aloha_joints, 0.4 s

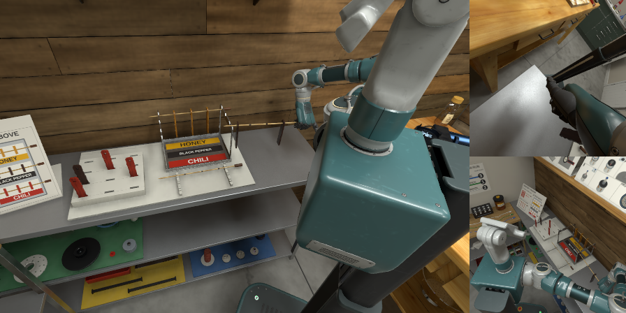R joints 71 115 -98 97 106 -84 -161, 167 -569 140, 22 -12 -97, -72 65 -25, 0, tips 54 100 78, 23 47 56, 5 45 53, -12 42 47, -29 43 47. Torso joints 758. Base. Camera 146 370 760, 23 -71 -67, -93 -37 7
[1.238, 1.999, -1.706, 1.693, 1.855, -1.469, -2.817, 0.00, 0.054, 0.100, 0.078, 0.023, 0.047, 0.056, 0.005, 0.045, 0.053, -0.012, 0.042, 0.047, -0.029, 0.043, 0.047, 0.758, 0.000, 0.000, 0.000]

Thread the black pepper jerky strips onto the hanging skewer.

[1.237, 1.915, -1.670, 1.653, 1.849, -1.491, -2.797, 0.00, 0.055, 0.100, 0.078, 0.023, 0.048, 0.055, 0.005, 0.047, 0.053, -0.013, 0.043, 0.047, -0.029, 0.044, 0.047, 0.758, 0.000, 0.000, 0.000]
